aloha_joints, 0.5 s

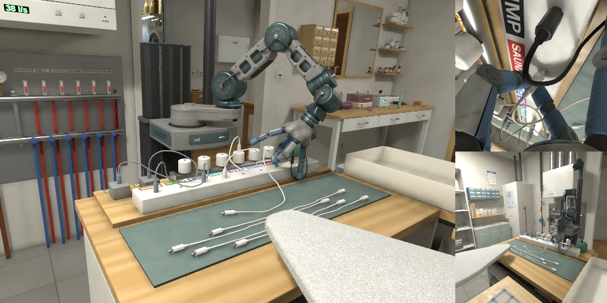R joints -54 26 41 102 38 66 33, 432 158 869, -35 -47 -81, 81 -59 0, 8, tips 0 -13 157, 109 0 150, 0 14 157, -97 0 156. Torso joints 587. Base. Camera 1179 -541 1180, -80 53 -28, 54 84 4
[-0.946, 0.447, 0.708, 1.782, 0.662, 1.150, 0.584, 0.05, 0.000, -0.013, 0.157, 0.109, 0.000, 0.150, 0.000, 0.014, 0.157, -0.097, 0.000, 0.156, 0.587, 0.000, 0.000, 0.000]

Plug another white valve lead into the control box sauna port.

[-0.966, 0.486, 0.677, 1.791, 0.604, 1.130, 0.616, 0.00, 0.000, -0.006, 0.154, 0.109, 0.000, 0.150, 0.000, 0.001, 0.151, -0.098, 0.000, 0.155, 0.587, 0.000, 0.000, 0.000]
